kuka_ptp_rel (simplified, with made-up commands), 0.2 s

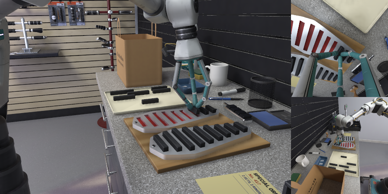R joints 123 31 -120 96 104 -73 48, 679 -161 51, 14 -6 -99, 97 18 13, 8, tips 0 -11 200, 6 8 198, -7 8 198. Torso joints 288. Base. Camera 432 -833 323, 13 94 -33, 99 -14 -1

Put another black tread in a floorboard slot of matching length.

PTP_REL {A1 -0.16, A2 0.33, A3 -0.29, A4 0.23, A5 -0.95, A6 0.66, A7 0.17}
GRIP(0.1)
